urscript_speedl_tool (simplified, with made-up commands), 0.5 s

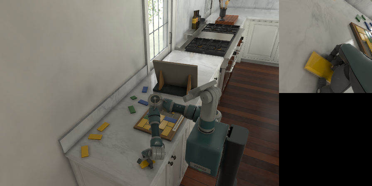R -22 1113 867, 0 100 0, -44 0 90, 27, tips 16 17 107, 16 75 108, 6 44 74, -10 40 66, -22 39 59. Base. Camera 1110, -4 55 83, 100 6 0

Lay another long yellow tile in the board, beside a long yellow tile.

speedl(in_tool([0.000, 0.000, -0.028, 0.00, 0.00, 0.00]), a=5)
rq_move(228)
set_thumb([0.002, 0.022, -0.007])
set_index([0.003, -0.020, -0.008])
set_middle([0.000, 0.001, -0.009])
set_ring([0.000, -0.001, -0.009])
set_little([0.001, 0.000, -0.007])
set_base([0.000, 0.000, 0.000])
